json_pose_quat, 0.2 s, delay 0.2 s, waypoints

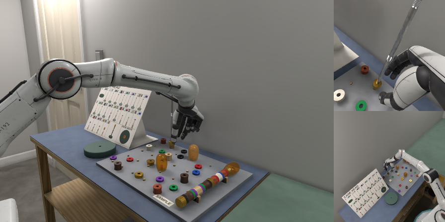R 812 98 71, -13 23 -96, 88 48 0, 48, tips 21 32 176, 33 101 179, 9 101 178, -14 57 94, -31 56 85. Base. Camera 220 -689 429, 54 80 -24, 83 -56 0
{"arm": {"position": [0.812, 0.098, 0.071], "rotation": [0.115, -0.504, -0.853, -0.065], "gripper": 0.048, "thumb": [0.021, 0.032, 0.176], "index": [0.033, 0.101, 0.179], "middle": [0.009, 0.101, 0.178], "ring": [-0.014, 0.057, 0.094], "little": [-0.031, 0.056, 0.085]}, "base": [0.000, 0.000, 0.000]}

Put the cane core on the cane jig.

{"arm": {"position": [0.806, 0.109, 0.065], "gripper": 0.042, "thumb": [0.021, 0.036, 0.176], "index": [0.033, 0.096, 0.178], "middle": [0.009, 0.098, 0.178], "little": [-0.030, 0.056, 0.085]}}
